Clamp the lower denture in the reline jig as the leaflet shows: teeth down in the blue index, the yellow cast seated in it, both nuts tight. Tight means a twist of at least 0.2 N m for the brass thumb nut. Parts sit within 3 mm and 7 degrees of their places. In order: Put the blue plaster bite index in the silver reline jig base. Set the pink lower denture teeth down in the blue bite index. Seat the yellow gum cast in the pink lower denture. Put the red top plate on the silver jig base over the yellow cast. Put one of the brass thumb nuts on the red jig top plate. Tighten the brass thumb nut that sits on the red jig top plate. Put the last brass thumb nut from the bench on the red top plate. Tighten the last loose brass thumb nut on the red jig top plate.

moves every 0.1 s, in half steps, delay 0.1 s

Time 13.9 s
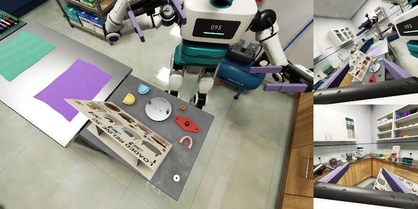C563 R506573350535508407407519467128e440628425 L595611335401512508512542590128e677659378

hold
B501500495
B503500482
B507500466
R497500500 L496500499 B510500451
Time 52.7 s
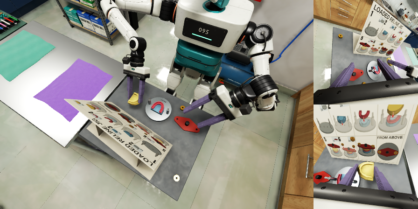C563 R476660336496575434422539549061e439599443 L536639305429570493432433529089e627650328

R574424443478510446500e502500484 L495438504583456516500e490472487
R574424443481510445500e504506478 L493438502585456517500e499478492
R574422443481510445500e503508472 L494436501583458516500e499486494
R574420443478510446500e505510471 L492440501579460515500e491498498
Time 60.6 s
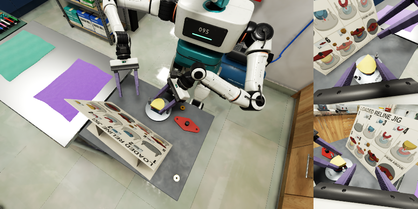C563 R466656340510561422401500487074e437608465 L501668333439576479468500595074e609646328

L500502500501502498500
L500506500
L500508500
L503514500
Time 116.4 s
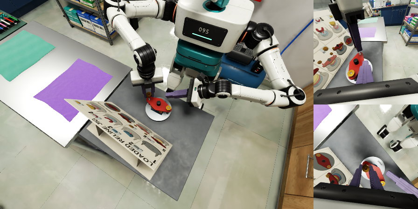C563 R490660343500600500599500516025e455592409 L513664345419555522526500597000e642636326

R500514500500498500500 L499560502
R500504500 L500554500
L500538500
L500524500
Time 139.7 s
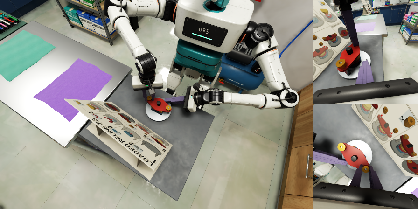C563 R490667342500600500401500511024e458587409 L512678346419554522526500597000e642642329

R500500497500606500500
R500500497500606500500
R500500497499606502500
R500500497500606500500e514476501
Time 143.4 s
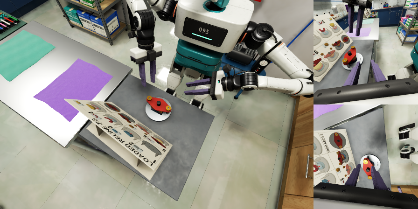C563 R490643350501594465579521558041e460561441 L537655351419555522526500597040e666628337

hold
hold
hold
hold
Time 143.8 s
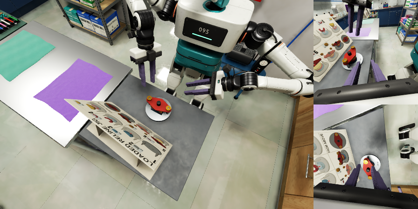C563 R490643350501594465579520558041e460561441 L537655351419555522526500597040e666628337

hold
hold
hold
hold
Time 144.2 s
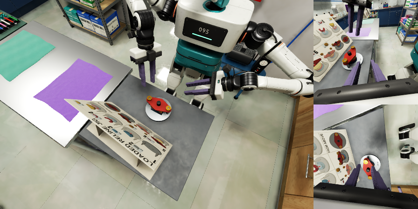C563 R490643350501594465579520558041e460561441 L537655351419555522526499597040e666628337

done
